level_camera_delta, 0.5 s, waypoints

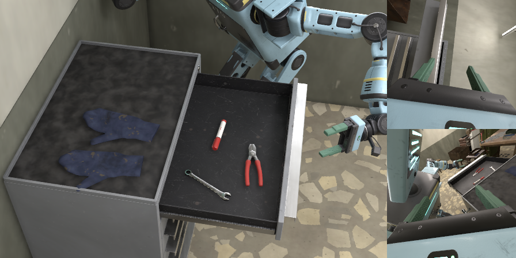R -182 988 1763, 80 29 -53, -59 18 -79, 110. L 399 1270 1194, -89 -6 -45, 3 -100 7, 78. Camera 1382, 0 71 70, 100 1 0

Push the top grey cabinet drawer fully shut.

R500500500 L492557545510514495500
